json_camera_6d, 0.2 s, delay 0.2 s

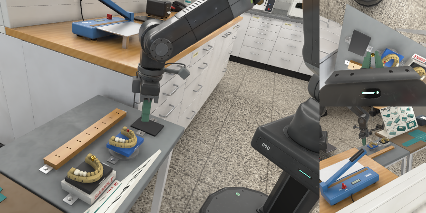R -42 26 660, -14 86 49, 7 50 -86, 12. Camera 429, 14 -86 -49
{"arm": {"position": [-0.042, 0.026, 0.660], "rotation": [0.988, 0.080, 0.132, 0.074, 0.504, -0.860], "gripper": 0.012}}

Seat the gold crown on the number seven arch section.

{"arm": {"position": [-0.073, 0.035, 0.624], "rotation": [0.879, 0.335, -0.339, -0.456, 0.384, -0.803], "gripper": 0.000}}
